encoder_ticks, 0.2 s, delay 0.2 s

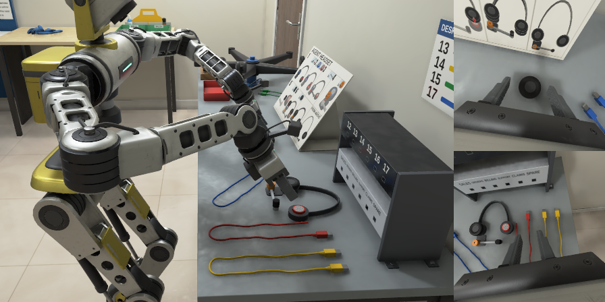R joints 87 63 -90 111 -113 60 38, 524 -248 149, 55 15 -82, 26 -96 0, 30. L joints 74 67 -94 115 -138 60 71, 489 303 53, 57 7 -82, 13 -99 1, 76. Torso joints 386. Base. Camera 434 -986 616, -6 89 -46, 100 7 1
3038,2767,1024,3311,765,2725,2486,30,2886,2814,977,3362,474,2727,2860,76,386,0,0,2048

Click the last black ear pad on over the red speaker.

3038,2767,1024,3311,765,2725,2486,30,2876,2793,976,3342,462,2727,2873,76,386,0,0,2048
